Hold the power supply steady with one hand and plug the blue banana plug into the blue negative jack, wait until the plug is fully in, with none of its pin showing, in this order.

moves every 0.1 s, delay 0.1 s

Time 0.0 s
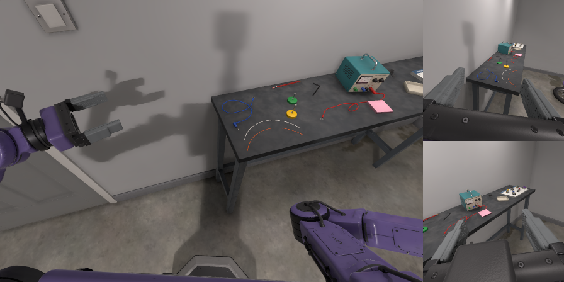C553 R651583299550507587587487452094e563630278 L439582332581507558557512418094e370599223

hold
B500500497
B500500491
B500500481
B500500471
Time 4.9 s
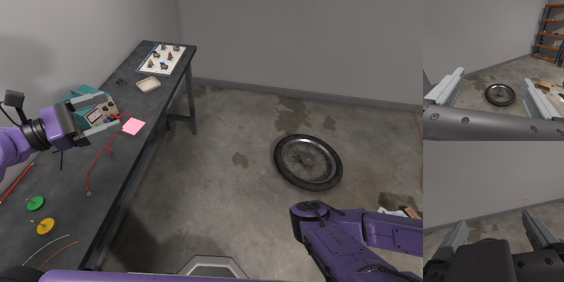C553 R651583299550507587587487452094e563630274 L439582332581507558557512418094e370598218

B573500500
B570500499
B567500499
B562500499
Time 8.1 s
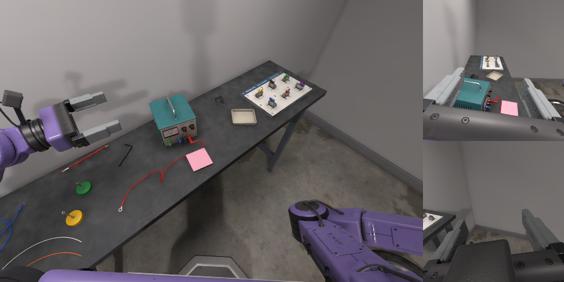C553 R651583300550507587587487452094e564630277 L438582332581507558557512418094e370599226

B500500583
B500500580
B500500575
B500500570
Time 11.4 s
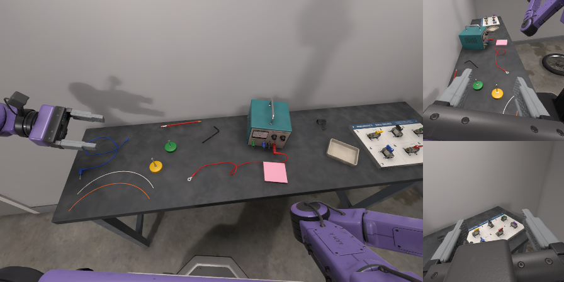C553 R651583299550507587587487452094e563630279 L423600328594535505496527404068e365584240

L478523496502521512496
L478523496502521512500
L478522496502521512496
L477522496502521512500
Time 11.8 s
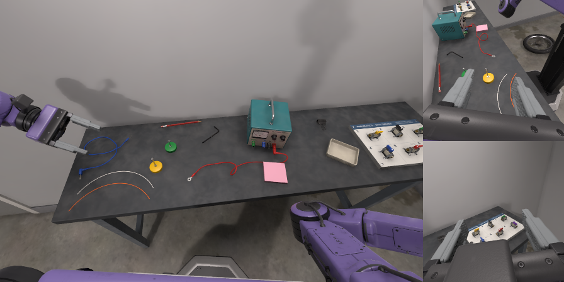C553 R651583299550507587587487452094e563630279 L416608326587547485470527408060e366573250

L477522496502521513500
L476523496502522513500
L476523496503522513496
L476522496503522512500
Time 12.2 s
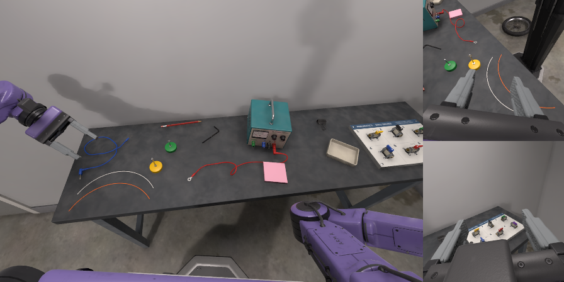C553 R651583299550507587587487452094e563630279 L409615325574558467446523419056e369565260

L476522496502521512500
L476522496502521512500
L475522497502521512497
L475522498503521512500
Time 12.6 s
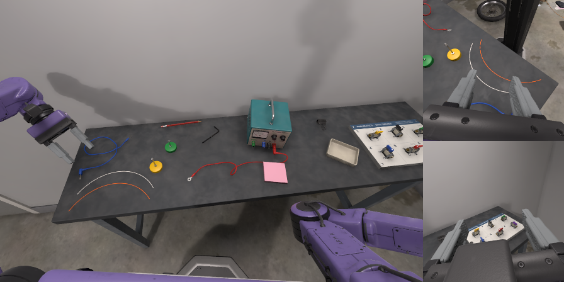C553 R651583299550507587587487452094e563630279 L401622324557568453426517435053e374561268

L474522498503521512500
L475523498502520512500
L475524499502518511500
L477526499502515509500
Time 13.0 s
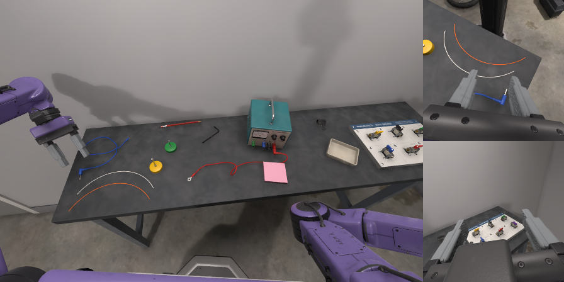C553 R651583299550507587587487452094e563630279 L393629323536575445412508454053e377561274

L479527499502513508500
L482526499501509506500
L485524499501506504500
L489518500501504502500
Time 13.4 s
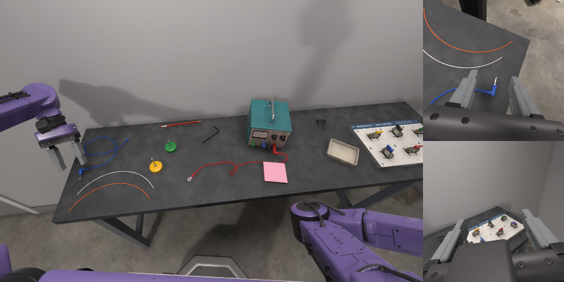C553 R651583299550507587587487452094e563630279 L386637323522578442406501466053e379562277

L493513500
L496507501
hold
L500501500500500501500
